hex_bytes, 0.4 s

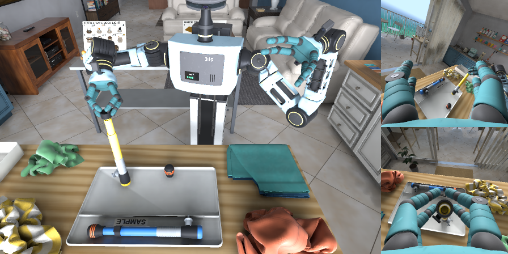R -276 392 590, 10 62 -77, -99 0 -13, 7, tips 19 -14 128, 19 9 127, -19 22 130, -19 -22 131. L 250 234 582, -80 7 -59, -57 -39 72, 112, tips 19 66 131, 19 -66 131, -19 -66 131, -19 66 131. Base. Camera 765, -1 61 79, 100 1 0

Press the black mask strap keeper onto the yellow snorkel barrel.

799800857800800800F14800800800800800800800800800800800800800800800800800800000800800800800800800800800800800800800800800800
